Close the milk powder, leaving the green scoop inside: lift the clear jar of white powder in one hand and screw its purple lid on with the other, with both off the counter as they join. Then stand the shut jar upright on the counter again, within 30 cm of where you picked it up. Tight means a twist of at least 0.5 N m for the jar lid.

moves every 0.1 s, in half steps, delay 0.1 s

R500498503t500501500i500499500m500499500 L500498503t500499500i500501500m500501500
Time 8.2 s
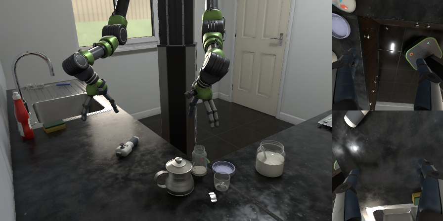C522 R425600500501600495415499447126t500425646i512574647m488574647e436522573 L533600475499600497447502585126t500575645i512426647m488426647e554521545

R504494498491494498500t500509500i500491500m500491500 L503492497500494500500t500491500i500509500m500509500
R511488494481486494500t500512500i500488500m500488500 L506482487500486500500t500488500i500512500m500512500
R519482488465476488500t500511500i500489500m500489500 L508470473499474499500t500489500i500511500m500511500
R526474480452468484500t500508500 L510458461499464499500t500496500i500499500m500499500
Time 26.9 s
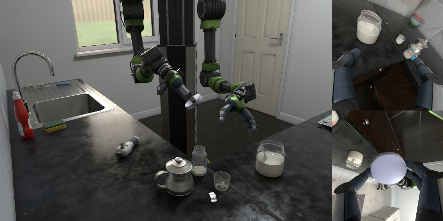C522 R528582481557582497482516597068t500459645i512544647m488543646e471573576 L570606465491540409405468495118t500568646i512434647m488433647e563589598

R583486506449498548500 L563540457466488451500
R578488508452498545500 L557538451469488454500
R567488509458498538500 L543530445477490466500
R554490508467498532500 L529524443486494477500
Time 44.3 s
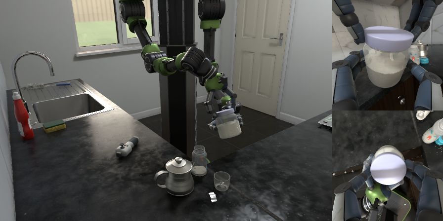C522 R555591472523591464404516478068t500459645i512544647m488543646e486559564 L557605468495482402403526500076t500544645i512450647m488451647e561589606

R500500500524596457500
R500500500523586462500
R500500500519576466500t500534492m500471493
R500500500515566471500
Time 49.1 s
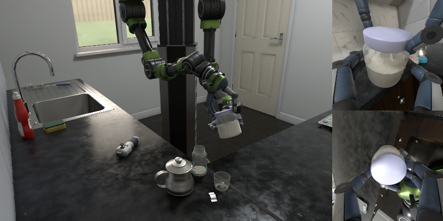C522 R555591472524590464424541551068t500459645i512544646m488543645e485567574 L557605468493482402404527502076t500543645i512450647m488451647e561589605

Rt500499500i500501500m500501500
Rt500498500i500502500m500502500
Rt500497500i500503500m500503500
Rt500495500i500504500m500504500
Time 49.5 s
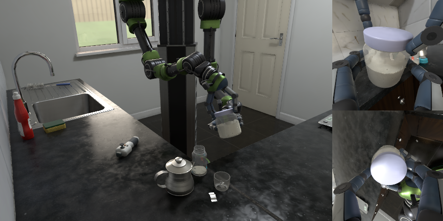C522 R555592472524590464426541553074t500456645i512547646m488546645e485567574 L557605469494482402404526501076t500543645i512450647m488451647e561589606

Rt500492500i500506500m500506501
Ri500503500m500503501
Rt500496500i500501500
Rt500499500
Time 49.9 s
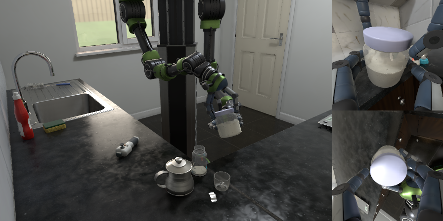C522 R555592472525590464426542553085t500449645i512551646m488550646e485568574 L557604469495481402403526500076t500543645i512450647m488451647e561589606

R499494504
R494480510
R488462516
R483444525
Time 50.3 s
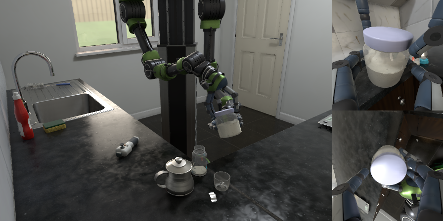C522 R555590473525590464427542553085t500449645i512551646m488550646e484568574 L557605469495481402403526500076t500543645i512450647m488451647e561589606

R476434533 L501498499500498500500
R466430545 L510498482504496504500
R453434560t500496500i500504500m500505500 L522500460512494511500
R438444579t500492500i500507500m500508500 L536502435519490517500
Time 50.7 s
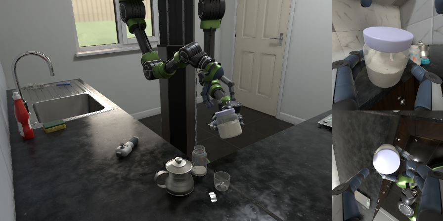C522 R550579479525590464427542553086t500448645i512551646m488551647e483570577 L559605466497483401403524499076t500543645i512450647m488451647e561589604

R429454589i500507500 L546506418525486523500
R424466595 L550510411528484525500
R423474592 L551514412530484527500
R431480584 L544520424530484524500
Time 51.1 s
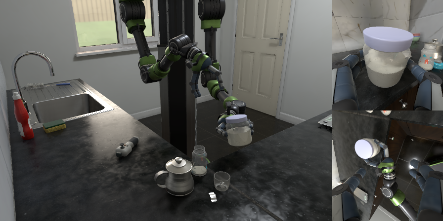C522 R539573492525590463427542553100t500441645i512557647m488557647e476577586 L566607453506498400401512494076t500543645i512450647m488451647e563589593

R446486567 L536526438528486522500
R464490543 L526532456527488518500
R482494524 L517536469522490517500
L509540484
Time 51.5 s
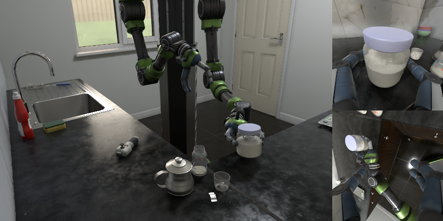C522 R532572501525590464427542553100t500441645i512558647m488558646e473581591 L571612444512514402401502488076t500543645i512450647m488451647e565587584

L504540493
L500536500
L499526501
hold
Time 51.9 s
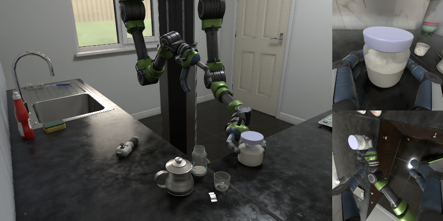C522 R532572501525590464426542553100t500441645i512558647m488558646e472581591 L572619443513517402401500487076t500543645i512450647m488451647e566587582

L499506501
hold
hold
hold
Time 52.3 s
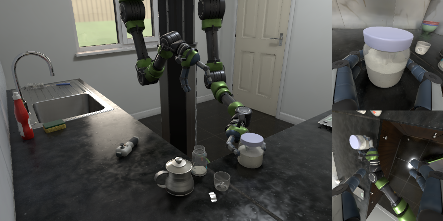C522 R532572501525590464426542553100t500441645i512558647m488558646e472581591 L572620443513517402401500487076t500543645i512450647m488451647e566587581

hold
hold
hold
Lt500468492i500529496m500529496
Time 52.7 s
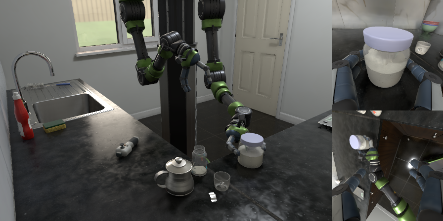C522 R532572501525590464426542553100t500441645i512558647m488558646e472581591 L572620443513517402401500487076t500543645i512450647m488451647e566587581

Lt500482498i500518499m500517499
Lt500504501i500501500m500501500
R497498503 Lt500514501i500493500m500493500
Lt500515501i500492500m500492500
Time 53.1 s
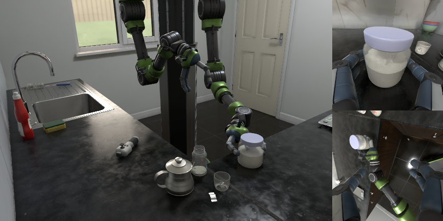C522 R532572501525590464426542553100t500441645i512558647m488558646e473581591 L572620443513517402401500487083t500549646i512448647m488449647e566587581

Lt500514500i500492500m500492500
Lt500505499i500497499m500496499
Lt500500499m500499500
Li500501500m500501500
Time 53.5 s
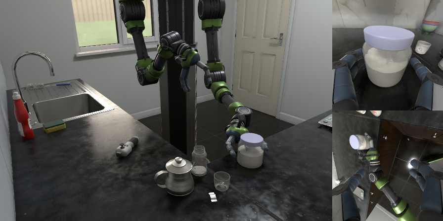C522 R532572501525590464426542553100t500441645i512558647m488558646e472581591 L572620443513517402401500487100t500560645i512442646m488442647e566587581

Lt500498500
L498496509t500506500i500493500m500494500
L496494520t500511500i500489500m500489500
L494490534t500510500m500490500
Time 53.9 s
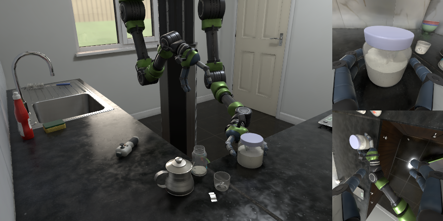C522 R532572501525590464426542553100t500441645i512558647m488558646e472581591 L572620443513517402401500487109t500564645i512437647m488438647e565587582

L493484547i500495500
L491478559
L490472569500500500500
L488464577
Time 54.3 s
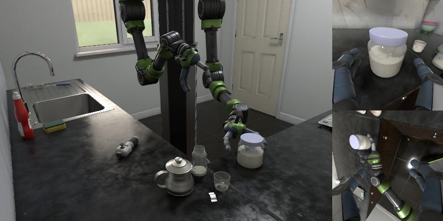C522 R532571501525590464426542553100t500441645i512558647m488558646e472581591 L571617451513517402401500487120t500569645i512432647m488432647e564588591

L488456580
L488452577
L491452567
L492460552
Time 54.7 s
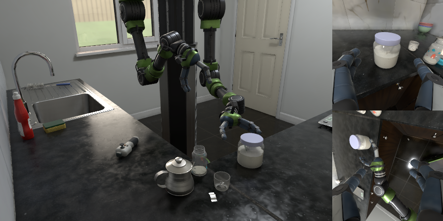C522 R532571501525590464426542553100t500441645i512558647m488558646e472581591 L569611462513518402401500487120t500569645i512432647m488432647e562589601

L495474533
hold
hold
hold
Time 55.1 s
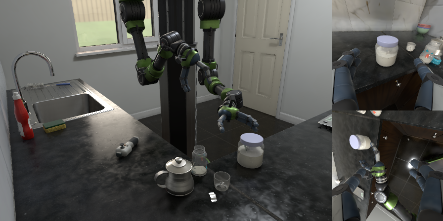C522 R532571501525590464426542553100t500441645i512558647m488558646e472581591 L569608467513517402401500487120t500569645i512432647m488432647e560589608

hold
hold
hold
hold
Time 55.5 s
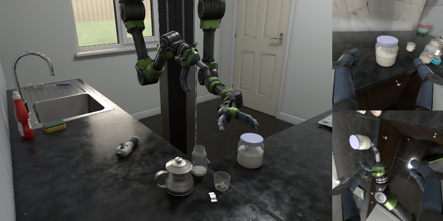C522 R532571501525590464426542553100t500441645i512558647m488558646e472581591 L569608467513517402401500487120t500569645i512432647m488432647e560589608

hold
hold
hold
hold
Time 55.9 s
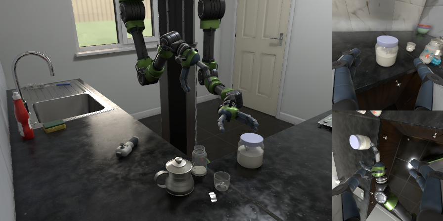C522 R532571501525590464426542553100t500441645i512558647m488558646e472581591 L569608467513517402401500487120t500569645i512432647m488432647e560589608

done
